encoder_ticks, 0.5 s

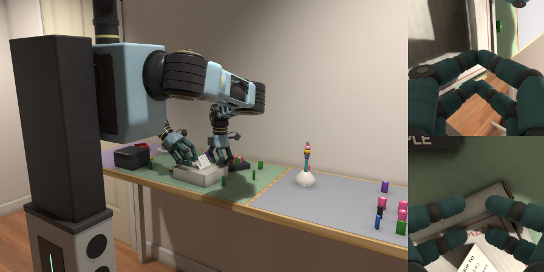R joints 75 13 -96 65 -99 75 -4, 531 -49 845, 0 1 -100, -54 -84 -1, 16, tips 19 -16 109, 19 16 109, -19 16 109, -19 -16 109. L joints 102 34 -141 110 30 7 -147, 419 12 885, 11 -75 -65, -18 -66 73, 0, tips 19 7 130, 19 -4 129, -19 -5 130, -19 5 130. Torso joints 732. Base. Camera -495 -672 1245, 81 55 -22, 56 -83 -1
2901,2197,956,2786,917,2901,2005,16,19,-16,109,19,16,109,-19,16,109,-19,-16,109,3206,2429,441,3296,2385,2128,379,0,19,7,130,19,-4,129,-19,-5,130,-19,5,130,732,0,0,2048

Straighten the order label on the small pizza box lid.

2898,2192,953,2778,914,2898,2003,16,19,-16,109,19,16,109,-19,19,111,-19,-22,114,3214,2408,419,3288,2382,2117,390,0,19,-10,121,19,24,110,-19,22,112,-19,-21,111,732,0,0,2048
